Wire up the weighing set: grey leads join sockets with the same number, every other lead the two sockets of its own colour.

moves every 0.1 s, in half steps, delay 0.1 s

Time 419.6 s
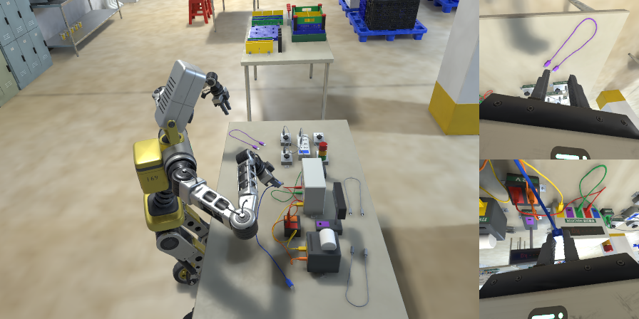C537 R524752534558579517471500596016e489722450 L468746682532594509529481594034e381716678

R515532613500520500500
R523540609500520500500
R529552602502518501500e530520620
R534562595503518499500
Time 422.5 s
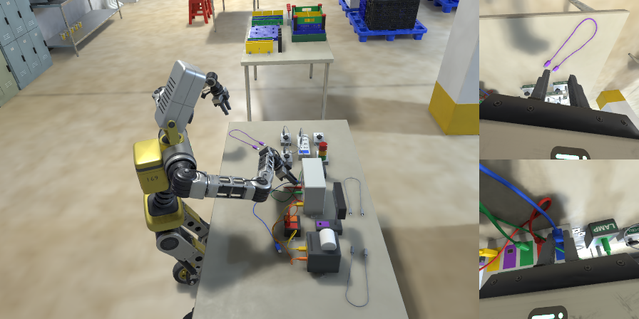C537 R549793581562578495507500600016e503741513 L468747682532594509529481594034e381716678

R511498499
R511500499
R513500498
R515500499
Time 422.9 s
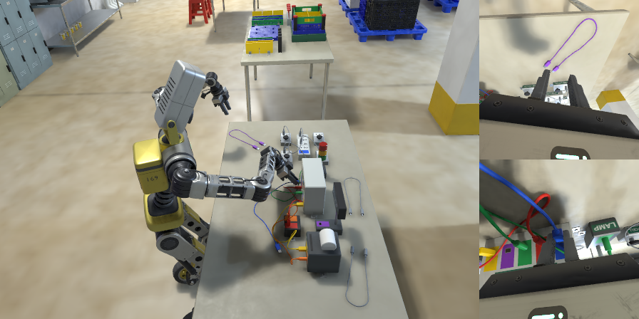C537 R551793581562579495507500600016e503741513 L468747682532594509529481594034e381716678

R520500498
R518498497
R522498499
R526498498501500496500
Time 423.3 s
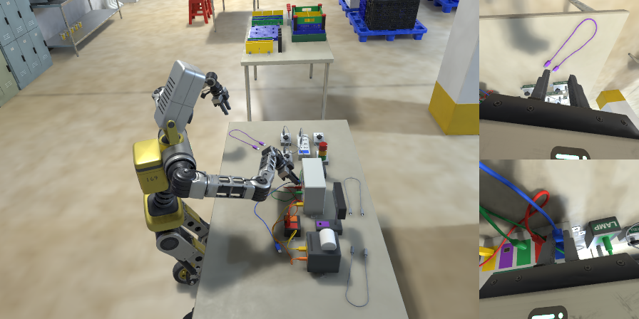C537 R552793581561579495507501600016e503741513 L467746682532594509529481594034e381716678

R528498497
R533498496
R535498497
R535498497
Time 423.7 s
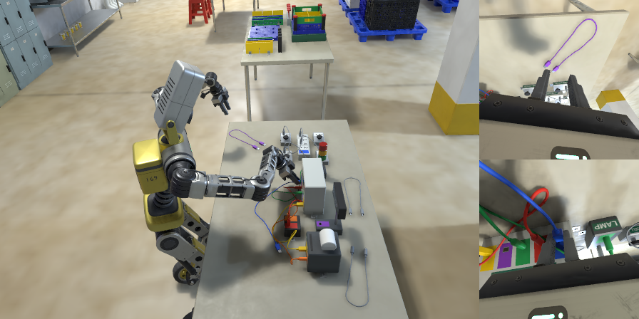C537 R553793581560580495507500600016e503740514 L467746681532594509529481594034e381716678

hold
hold
hold
R515498499 L518514502498504499500
R503500499 L535526503494508498500
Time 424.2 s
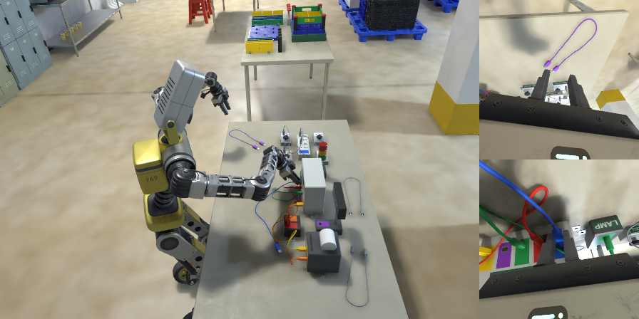C537 R553793581560580495507501600016e503740514 L467746681532594509529481594034e381716678

R500500500 L554540503491512497500
R500500500501500498510 L568548506485518493500
L577556504482524492500
L578558505478528489500
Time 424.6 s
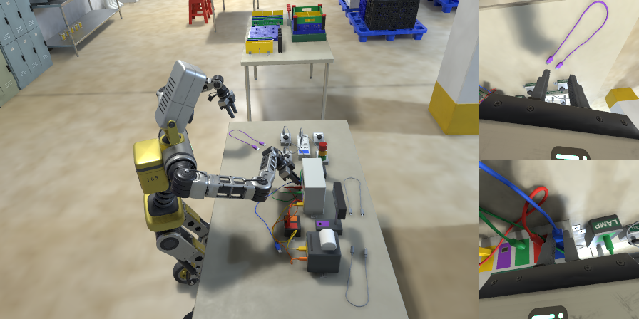C537 R553793581562578496507500600016e503741513 L476753682534594502536485592034e388716680

L579558503479530487500
L579556503480530485500
L579556503480528485500
R498498499 L577558504480524483500
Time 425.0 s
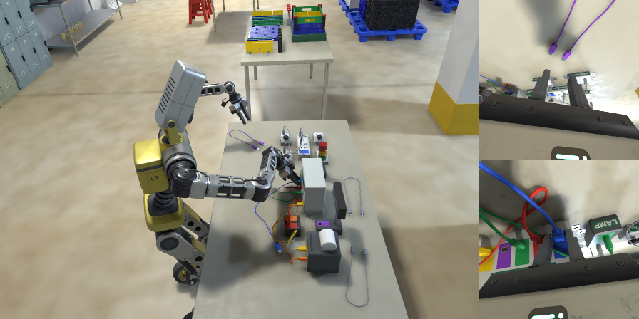C537 R553793581562578496507500600026e503741513 L493765683539590480554496584034e402717682

R490484499499500502500e505486497 L563562502484520484500e575524491
R478466495498500506500 L545560498487516487500
R465444478500500506500 L527548496492510493500
R458432456501500504508 L512536496497504497500
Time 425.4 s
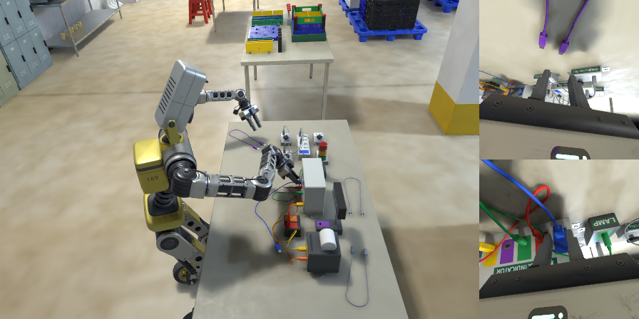C537 R552791580561579496507500600026e504738512 L507778684543581461567500574034e418723680

R463434429501500503500 L505516497499502497500
R470446408502500507500e507476403
R477458398503500509500e498476392 L500500500
R481462392503498509500e488478391
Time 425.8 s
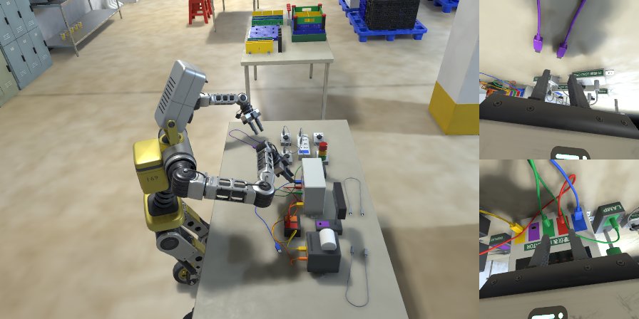C537 R543776566558582497506499600034e506734496 L510784683544579457570500571034e421726679

R482466391503498509500e478478389
R483468391503498511500
R483468391503498511500
R483468391503498511500
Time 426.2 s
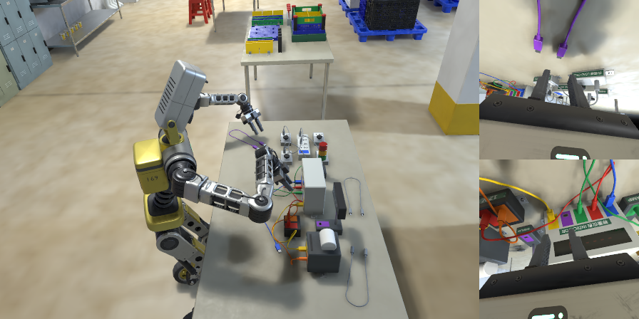C537 R539769543552585500505497600034e502729472 L510784683544579457570500572034e421726679

R483468391504498512500
R483468391504498512500
R482468391503498511500
R482468391503498511500
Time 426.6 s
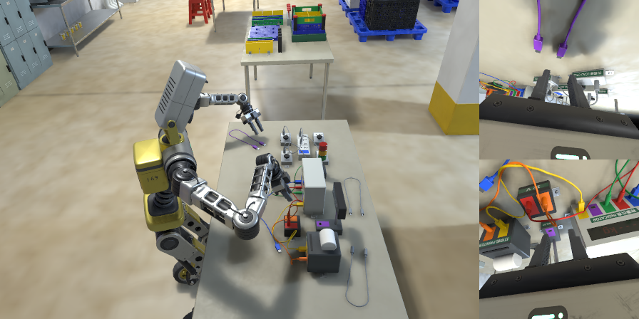C537 R535762520545589504504494600034e489724450 L510784683544579457570500572034e421726679

R483468391503498509500
R483468393503498509500
R483468391503500509500
R485468394503500509500
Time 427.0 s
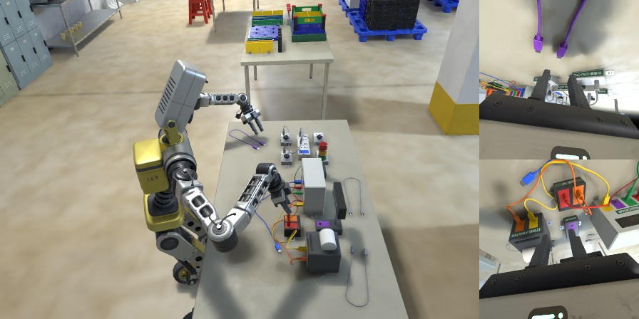C537 R531755497538592506502492600034e470719435 L510784683544579457570500572034e421726679

R486470403502498507500
R488474416503498505500
R491480438501500504500
R495488458
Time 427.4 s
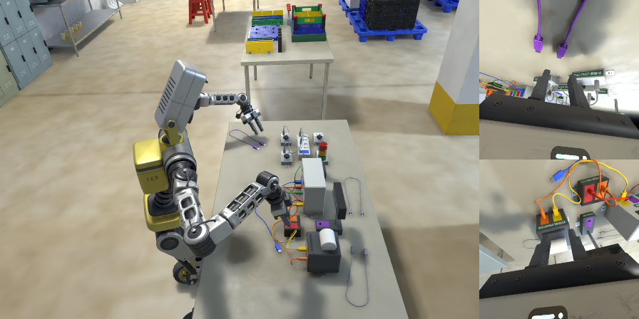C537 R528748476533594509502490599034e454714428 L510784683544579457570500572034e421726679

R496494480
hold
R500500500
hold
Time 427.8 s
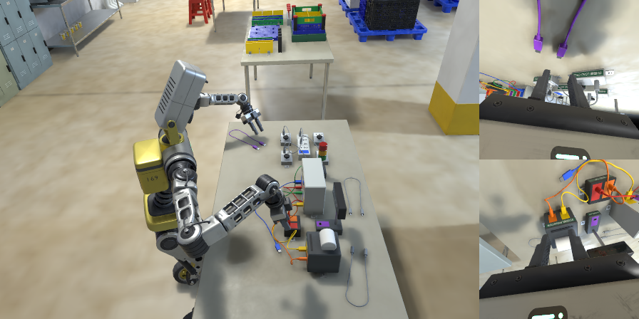C537 R527746470532594509502490599034e451713428 L510784683544579457570500572034e421726679

hold
hold
L504522495500502500500
L509544491500506500500
L512554489500508500500
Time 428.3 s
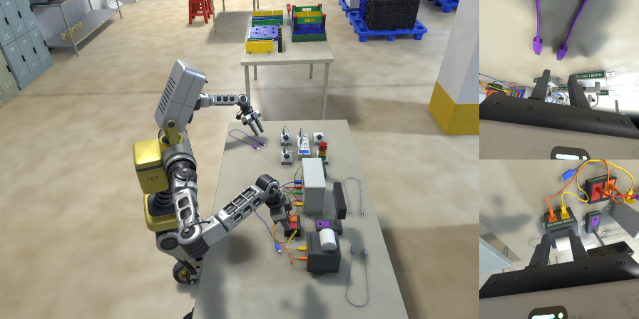C537 R527746470532594509502490599034e451713428 L510786683544579457570500571034e422726679

L509552491502506501500
L505548491502504501500
L504544493
L503532497500502500500
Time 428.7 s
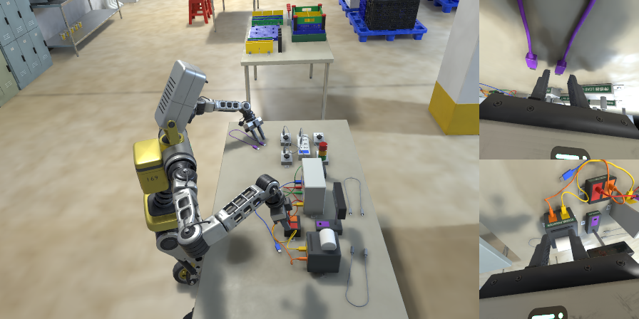C537 R527746470532594509502490599034e451713428 L512798680541579455574500568034e427732676

L501522498
L500510500
hold
hold
L500504500500500500467
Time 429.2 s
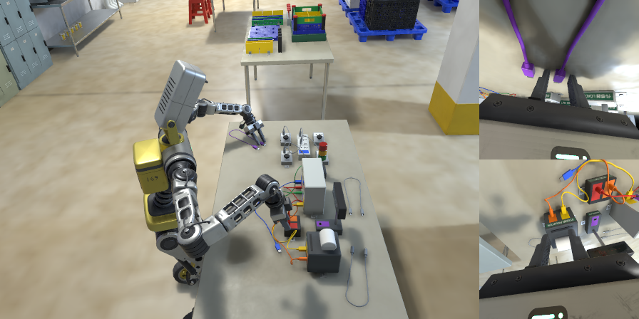C537 R527746470532594509502490599034e451713428 L512802680541579455574500567033e429734675

hold
hold
hold
hold
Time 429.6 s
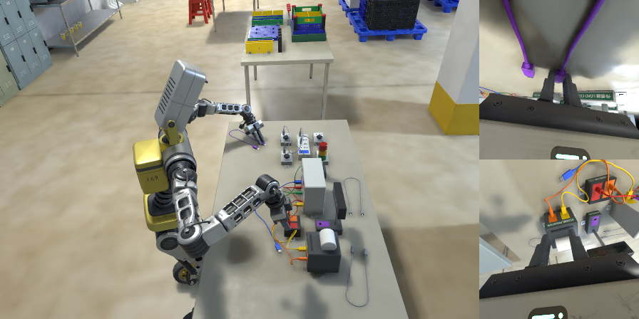C537 R527746470532594509502490599034e451713428 L512802680541579454574500567016e429734675

hold
L500482500
L502458494e486472510
L504432474500496500500e471456518
L508420450502492501500
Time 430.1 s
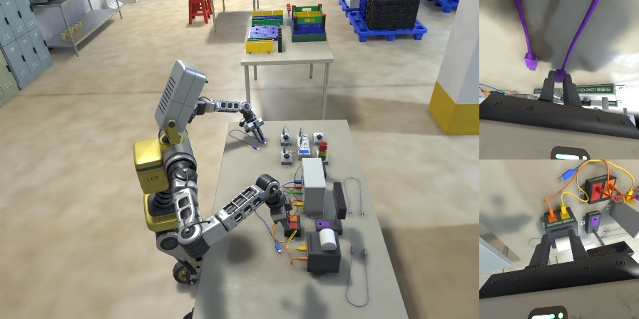C537 R527746470532594509502490599034e451713428 L513796679541579455574500567016e428732676

L513426424501488503500
L519442405499486502500
L523458394499484502500
L523470387501484503500
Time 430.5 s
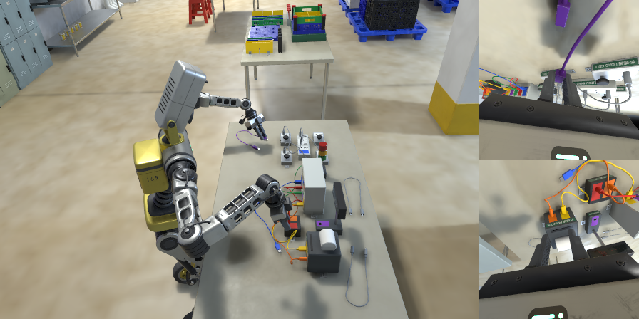C537 R527746470532594509502490599034e451714428 L516782662545580460567500574016e421724679

L523478386502482501500e527478494
L525482386500480500500e539478490
L524486390498480499500e549482485
L523492392497480501500
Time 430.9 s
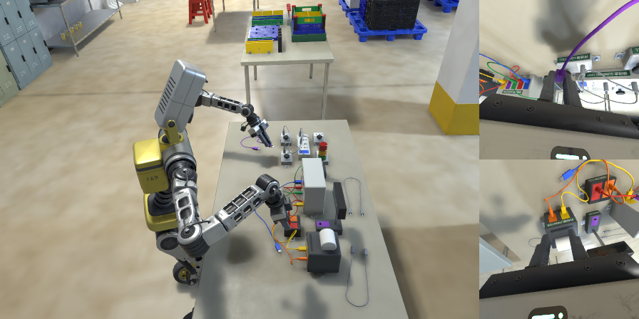C537 R527747470532594509502490599034e451713428 L521777637549581467557499582016e426719678

L523494392500478500500
L523496392500478500500
L525498388500478500500
L525502386498478499500
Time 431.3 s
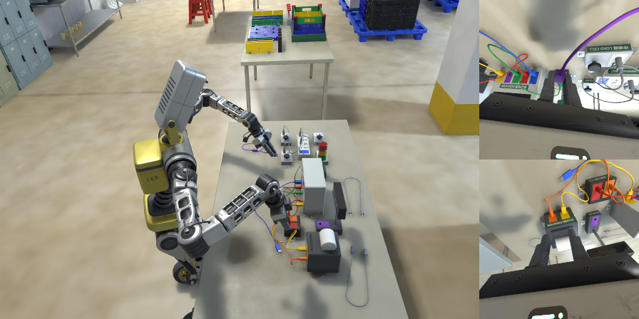C537 R527746470532594509502490599034e451714428 L526776617553581474546499589016e439717673

L525504386499476497500e585508434
L525504388499476497500e582508426
Re500504500 L525506388499478497500e578514412
L523512386498480499500e575522403
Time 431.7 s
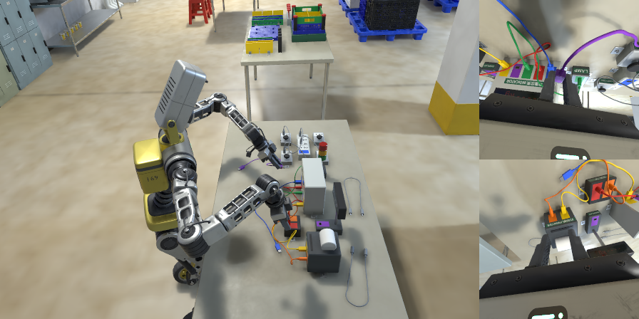C537 R527746470532594509502490599034e451713428 L531777592558580483530499595016e457719659

L523516386499482497500e566520396
L525518388499482497500
L525532394499484497500
L524540403499486497500
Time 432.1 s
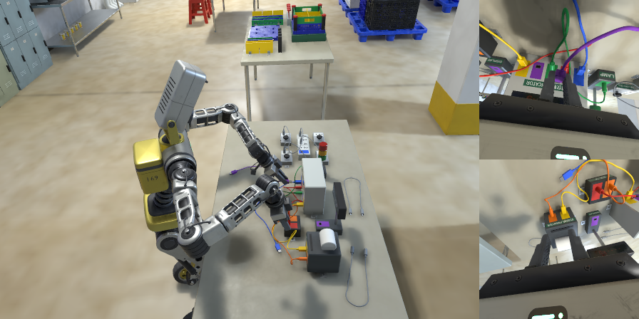C537 R527746470532594509502490599034e451714428 L537780568561579491516499599016e472723637

L521550425499490497500
L518552451499494497500
L515546475499496497500e500526462
L509534491e498516480
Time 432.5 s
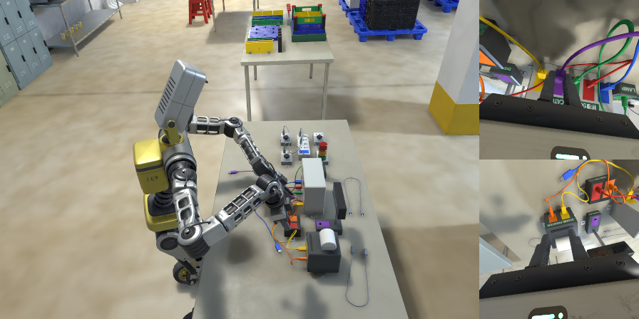C537 R527746470532594509502490599034e451714428 L542791551563578495508500600016e476732617

L504518499e501506492
hold
L500500500
hold
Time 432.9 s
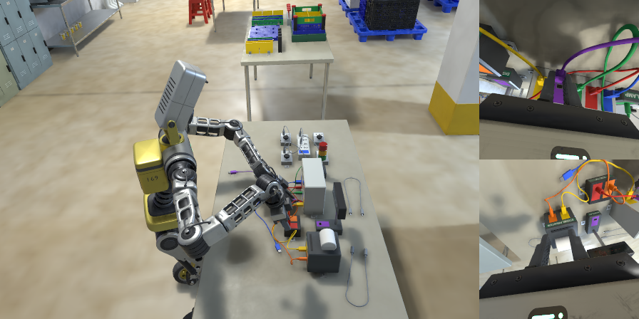C537 R527747470532594509502490599034e451714428 L543794550563577495507500600016e476734614

hold
L503500503
L509498505
L511498506
L509498505
L509498505
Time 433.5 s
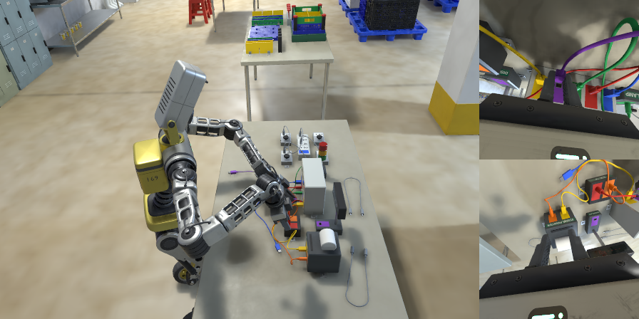C537 R527746470532594509502490599034e451714428 L544794551563577495507500600016e476734614

L509496505500498500500
L509496505
L509498503
L509498503
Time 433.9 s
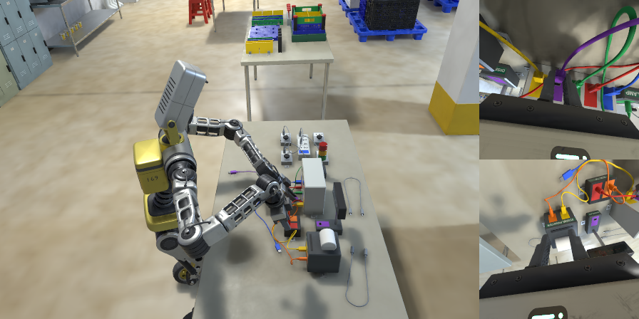C537 R527746470532594509502490599034e451714428 L546794552563578496507500600016e476733614

L508500501
L509500499
L511500499
L511500499
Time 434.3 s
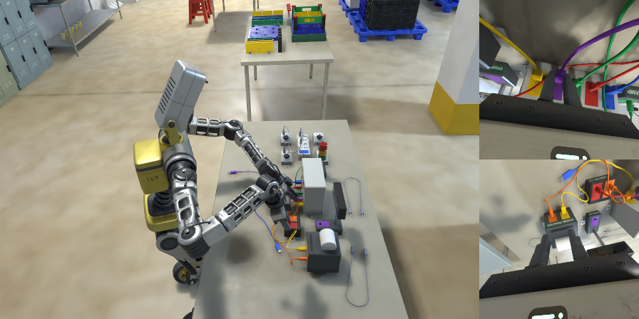C537 R527746470532594509502490599034e451714428 L548793552563578496507500600016e476733614

L509500499
L511500499
L513500498
L515500499
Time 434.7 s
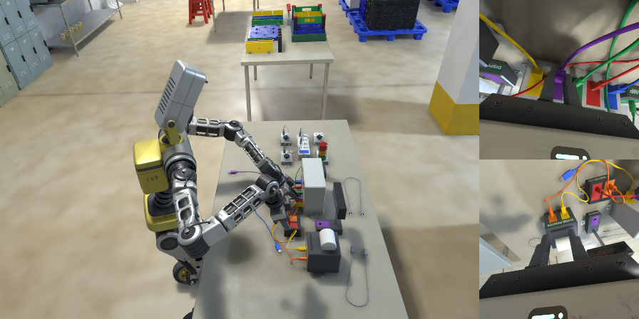C537 R527746470532594509502490599034e451714428 L549793552563578496507500600016e476734612

L517498499
L519498500
L520498498
L520498498
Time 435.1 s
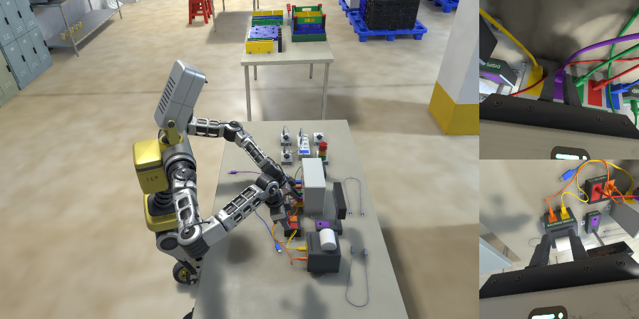C537 R527746470532594509502490599034e451714428 L551793552562578496506500600016e476734611

L523496499
L528496499
L530496499
L532496498
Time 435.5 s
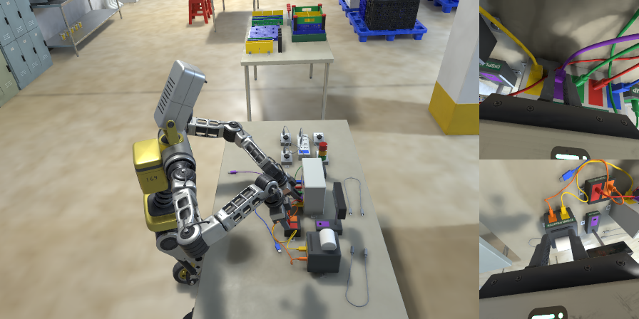C537 R527746470532594509502490599034e451714428 L551793552561579496507499600016e476734610

hold
hold
L504504499500500500500
hold
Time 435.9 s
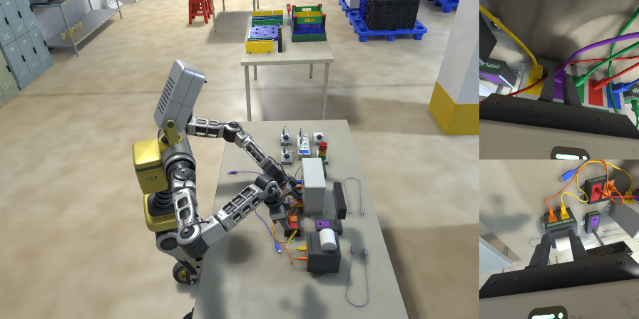C537 R527746470532594509502490599034e451714428 L551793552560580497507499600016e476734609

hold
hold
hold
hold
L505504497499500496500
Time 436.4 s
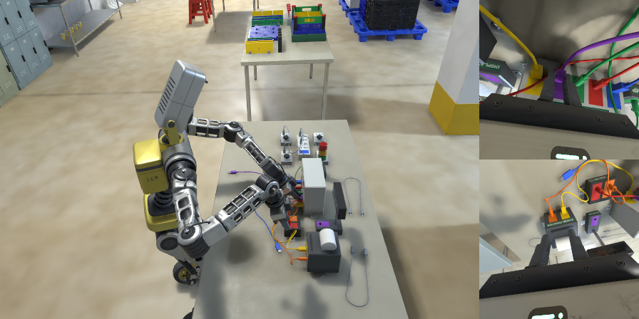C537 R527746470532594509502490599034e451714428 L551793552560580497507499600016e476734610

L505504497496500492510
L504504499496502492500
L504504499
L501502498500500500500
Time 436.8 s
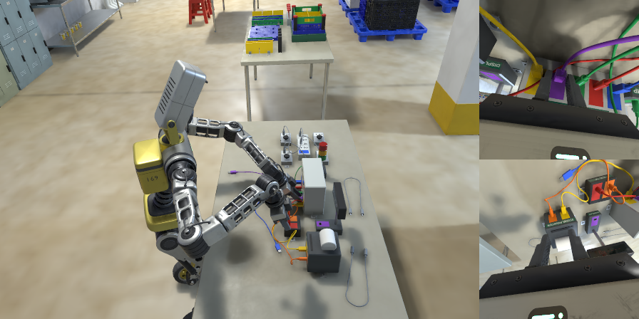C537 R527746470532594509502490599034e451714428 L552794552563577495507500600026e476734611

L498496499
L489482503503500505500
L475466506504502508500
L456452517509508511500
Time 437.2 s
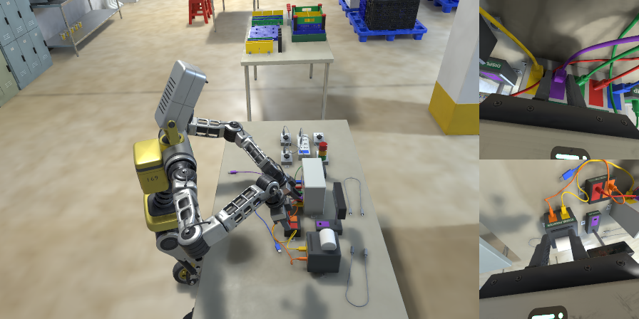C537 R527746470532594509502490599034e451714428 L551792552562578496507500600026e476734612

L440448529515518513500e501452553
L437458538522532516500e498450556
L441478546528542522500e493460552
L446492547529550527500e491468546
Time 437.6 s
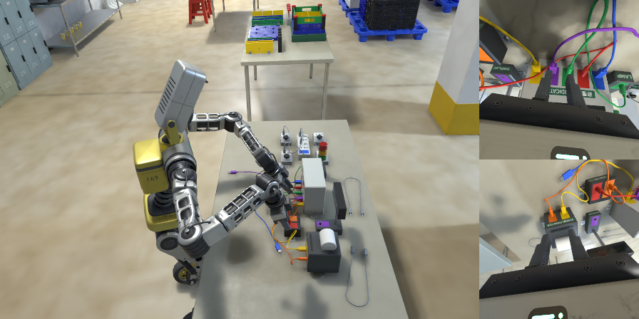C537 R527746470532594509502490599034e451714428 L539782557554584496521491597026e476725622

L451496547528552528500e492468537
L453500546527554528500
L454502542523556527500
L457500541518556527500
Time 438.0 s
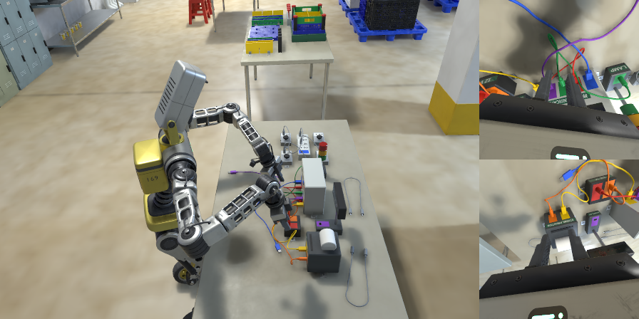C537 R527747470532594509502490599034e451714428 L529781567536593498558480579026e475718630

L460500539516556527500
L460500537514558528500
L460500537512560527500
L462500538508560528500
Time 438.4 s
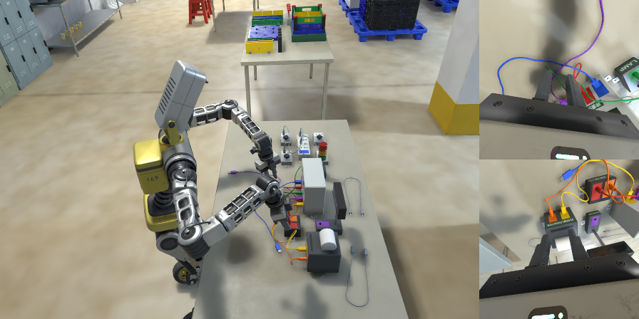C537 R527746470532594509502490599034e451714428 L519781575516599499588486546026e472717636

L460500537505558529500e494498517
L461500535501558528500e495498515
L463498536499560527500e493502515
L463498536497560528500e494506513
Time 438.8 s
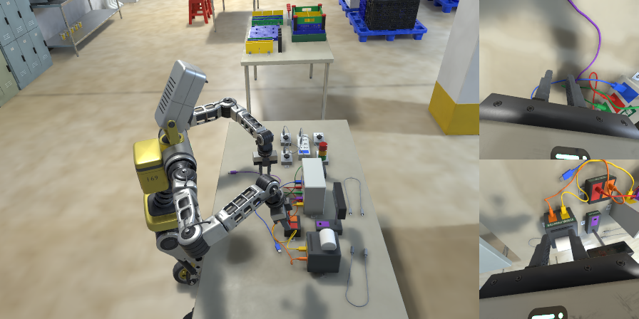C537 R527746470532594509502490599034e451714428 L511781583495600500600505504026e471717640

L461498535492558529500e494508513
L460498537489558528500e493510515
L462496538486558529500e491508516
L463496536484556528500
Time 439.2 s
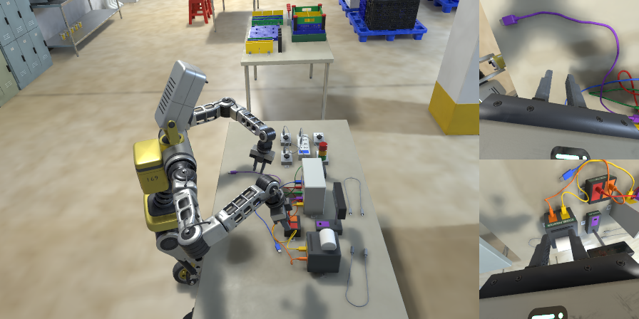C537 R527746470532594509502490599034e451714428 L503781591475597502589524461026e469718643

L460496537482554530500
L460496539477554530500
L460496539475554530500e491500514
L457496541472552528500e491484516
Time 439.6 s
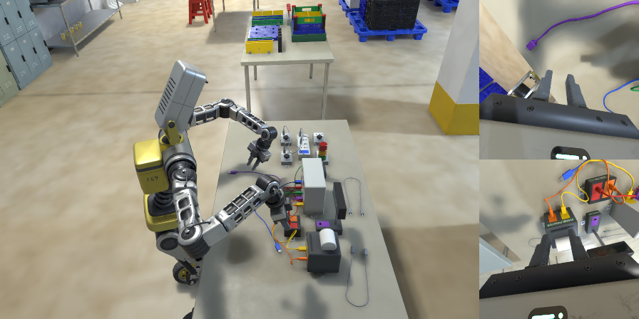C537 R527746470532594509502490599034e451714428 L494780599455589503559532426026e467721646

L456494542470548528500e490478518
L455498546467546529500e490478518
L453504546467544531500e491484516
L456512542468540527500e489500515
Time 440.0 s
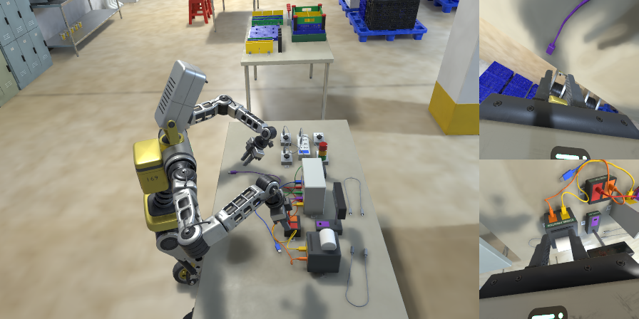C537 R527747470532594509502490599034e451714428 L485779608438578504521522405026e465717650

L461522535472532522500e492518512
L472528522480522516500
L484526509489512509500
L495516503495506503500
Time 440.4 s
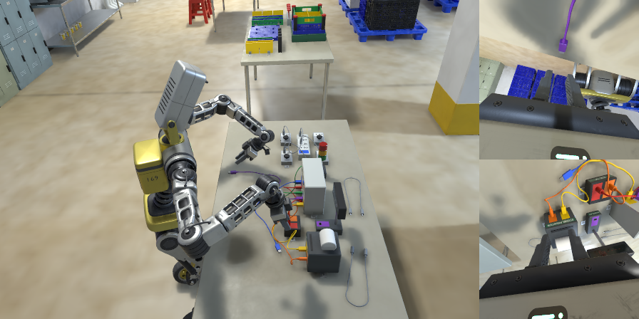C537 R527746470532594509502490599034e451714428 L476783616427568505495503400026e463720653

hold
hold
hold
L494520500500494500500
